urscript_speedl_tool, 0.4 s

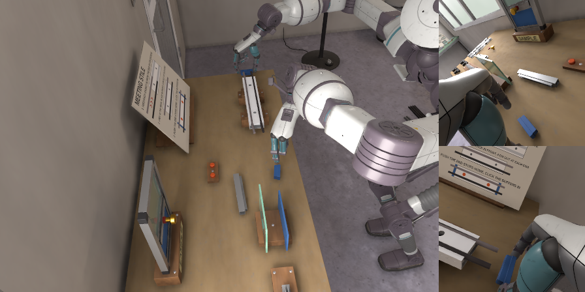R 29 970 1423, 0 98 -22, -100 -1 -4, 32, tips 23 22 153, 23 91 155, 9 56 79. L 121 920 864, 0 100 0, 41 0 91, 48, tips 21 -11 153, 21 -104 155, 9 -54 93. Base. Camera 1024, -7 71 70, 100 10 0

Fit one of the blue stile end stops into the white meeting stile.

speedl(in_tool([0.100, -0.004, 0.015, 0.00, 0.00, 0.00]), a=5) # right
rq_move(221) # right
set_thumb([0.000, 0.000, 0.000]) # right
set_index([0.000, 0.000, 0.000]) # right
set_middle([0.000, 0.000, 0.000]) # right
speedl(in_tool([0.000, 0.000, 0.000, 0.00, 0.00, 0.00]), a=5) # left
rq_move(152) # left
set_thumb([0.000, 0.000, 0.000]) # left
set_index([0.000, 0.000, 0.000]) # left
set_middle([0.000, 0.000, 0.000]) # left
set_base([0.000, 0.000, 0.000])
